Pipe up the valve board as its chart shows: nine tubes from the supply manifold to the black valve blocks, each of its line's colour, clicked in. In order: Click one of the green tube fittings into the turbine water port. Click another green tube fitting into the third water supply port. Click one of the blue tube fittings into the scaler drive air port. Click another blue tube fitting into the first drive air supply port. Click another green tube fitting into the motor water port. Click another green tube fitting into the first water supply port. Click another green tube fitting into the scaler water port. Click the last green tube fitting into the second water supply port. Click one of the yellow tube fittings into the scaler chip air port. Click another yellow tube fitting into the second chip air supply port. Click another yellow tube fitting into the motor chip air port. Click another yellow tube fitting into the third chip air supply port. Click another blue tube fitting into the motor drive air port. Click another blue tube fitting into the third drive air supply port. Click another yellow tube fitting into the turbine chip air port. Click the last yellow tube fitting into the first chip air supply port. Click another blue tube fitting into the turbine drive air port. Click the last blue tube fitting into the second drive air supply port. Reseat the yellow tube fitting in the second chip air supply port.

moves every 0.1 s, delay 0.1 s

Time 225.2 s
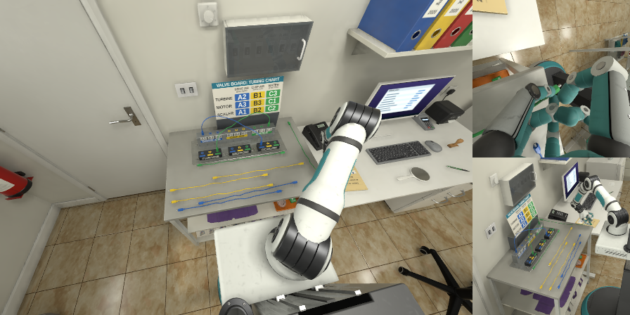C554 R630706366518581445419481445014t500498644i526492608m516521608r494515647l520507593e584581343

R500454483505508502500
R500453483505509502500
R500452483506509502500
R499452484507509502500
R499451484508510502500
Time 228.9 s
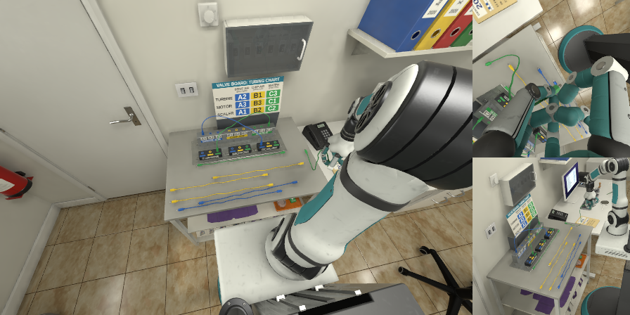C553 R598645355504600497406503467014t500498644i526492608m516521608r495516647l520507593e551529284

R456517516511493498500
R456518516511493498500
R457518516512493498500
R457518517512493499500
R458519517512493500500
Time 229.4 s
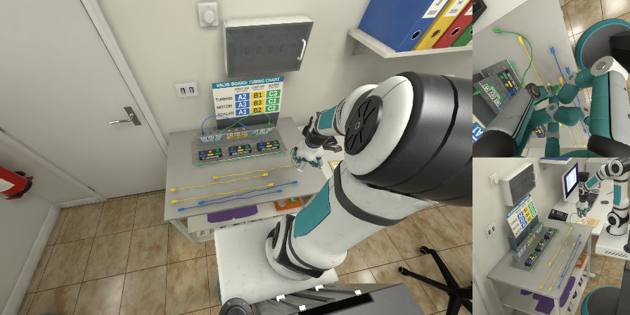C553 R571656366509598520412517456014t500498644i526492608m516521608r495516647l520507593e545528279

R458519517512492500500
R458520518511492501500
R459521519511492502500
R460522520511493502500
R461523520510493503500
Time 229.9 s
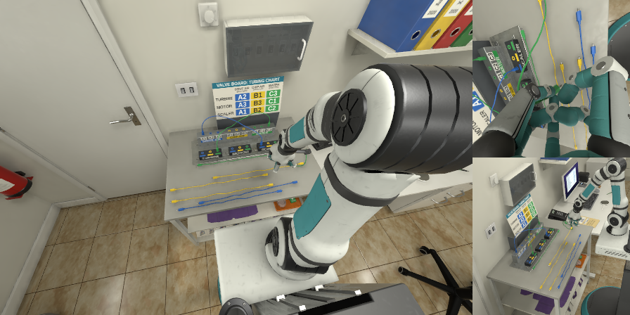C553 R548667376504592540419526448014t500498644i526492608m516521608r495516647l520507593e544529289

R462525522510494505500
R465527524510495506500
R468528528509496506500
R473527533509497507500
R480524538510498508500
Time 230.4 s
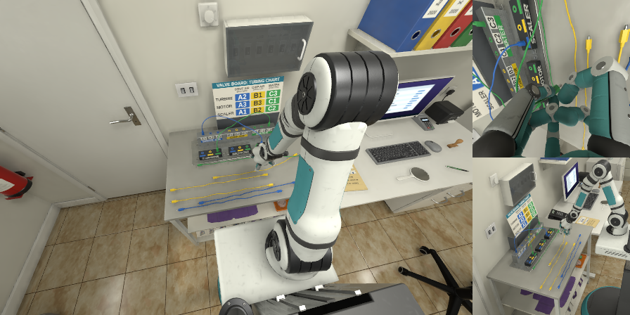C553 R529682391491583554421527445014t500498644i526492608m516521608r495516647l520507593e540538313

R485520542512499509500
R489516545512500509500
R490514545512500509500
R491514542511499509500
R493516537510499508500
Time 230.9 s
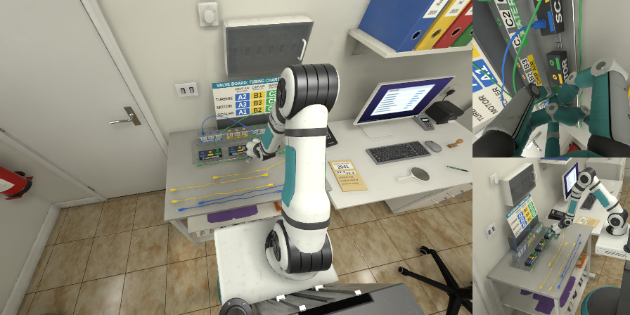C553 R521691414477568570417524449014t500498644i526492608m516521608r495516647l520507593e538553334

R495518530508499507500
R496518523505499505500
R497516516503499503500
R498514511
R500508505501500501500
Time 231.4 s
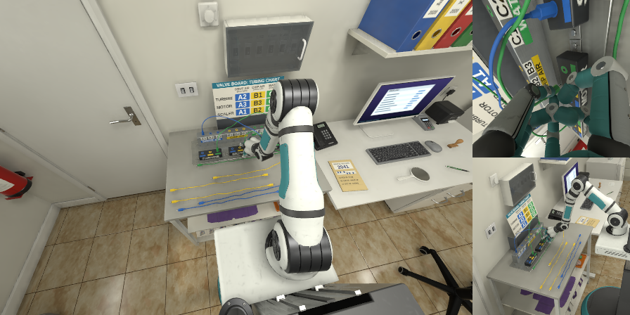C554 R517699426471560574416521450014t500498644i526492608m516521608r495516647l520507593e539565344

hold
hold
hold
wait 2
R502499500
hold
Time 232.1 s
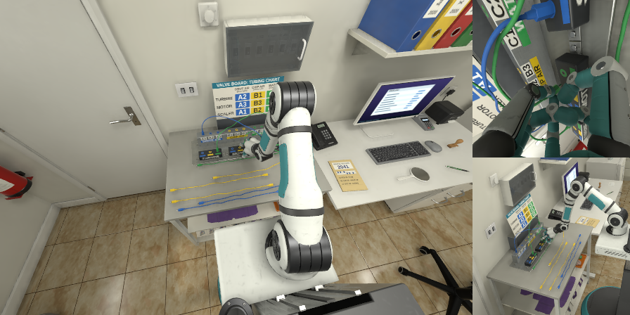C553 R517701427470560575416521450014t500498644i526492608m516521608r495516647l520507593e539567346

hold
hold
R508502501502501502500
R514504502504502504500
R512504502504501503500
R507503501
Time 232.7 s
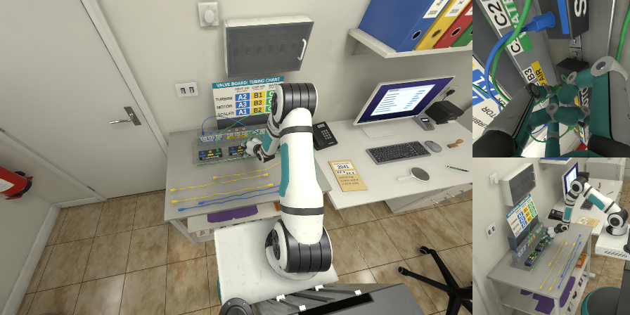C553 R521702428470556577415520452014t500498644i526492608m516521608r495516647l520507593e542571348

R503503500
R500504499
R500504499
R500503500
R501502500
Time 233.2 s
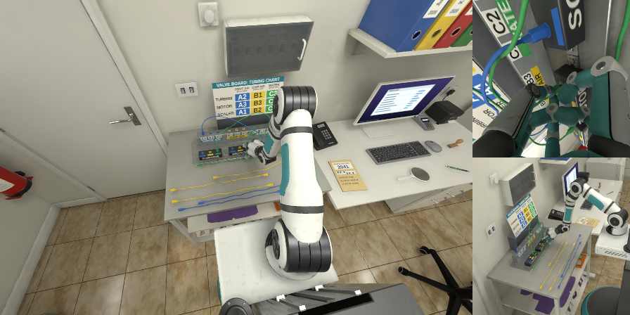C553 R522704428469555578415520452014t500498644i526492608m516521608r495516647l520507593e542573349

hold
R501500499
hold
hold
hold
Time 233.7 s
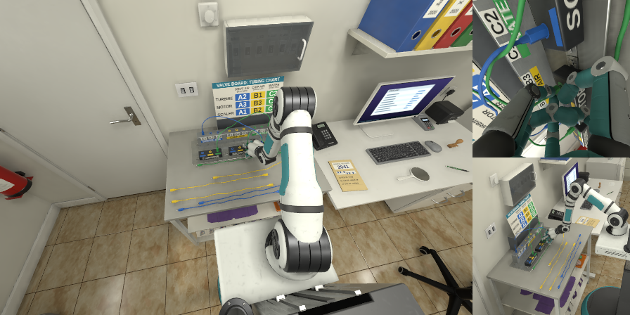C553 R522705428469555578415520452014t500498643i526492608m516521608r494516647l520507593e542573350

R500502498500505500500
R499504497500509499500
R498506497500510497500
R498506498500509497500
R500506499500501497500
